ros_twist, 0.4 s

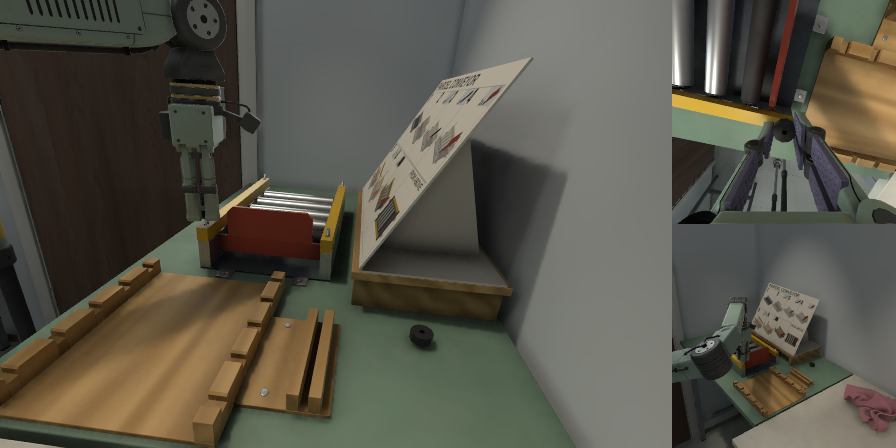R 682 22 100, 1 0 -100, 27 -96 0, 25. Base. Camera 932 -431 268, -10 93 -36, 99 13 7

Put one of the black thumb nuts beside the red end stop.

twist: {linear: {x: -0.005, y: 0.010, z: 0.000}, angular: {x: 0.00, y: 0.00, z: 0.00}}
gripper: {position: 0.015}
cmd_vel: {linear: {x: 0.000, y: 0.000}, angular: {z: 0.000}}
